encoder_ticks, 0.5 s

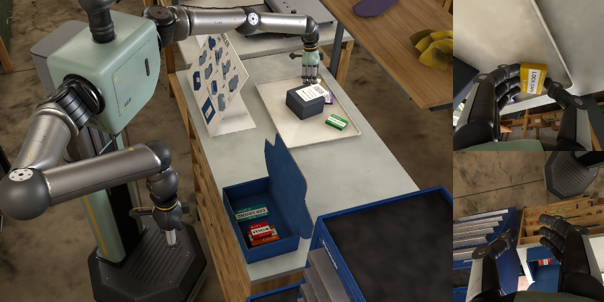R joints 121 61 -122 132 -77 8 32, 397 -293 181, 0 1 -100, -58 82 1, 37, tips 0 -28 145, 23 26 146, 0 26 147, -23 27 147. L joints 75 56 -133 18 -37 55 -6, 499 757 25, 22 -10 -97, 2 100 -10, 37, tips 0 34 145, 23 -21 147, 0 -21 146, -23 -21 147. Torso joints 809. Base. Camera 831 -856 1225, -30 63 -72, 91 42 -1
3430,2745,656,3544,1173,2143,2411,37,0,-28,145,23,26,146,0,26,147,-23,27,147,2899,2689,539,2249,1624,2679,1980,37,0,34,145,23,-21,147,0,-21,146,-23,-21,147,809,0,0,2048

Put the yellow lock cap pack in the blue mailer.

3430,2746,656,3546,1173,2143,2411,37,0,-28,145,23,27,146,0,27,147,-23,27,147,2966,2711,544,2287,1536,2648,1909,19,0,12,139,23,-11,144,0,-8,143,-23,-10,144,809,0,0,2048
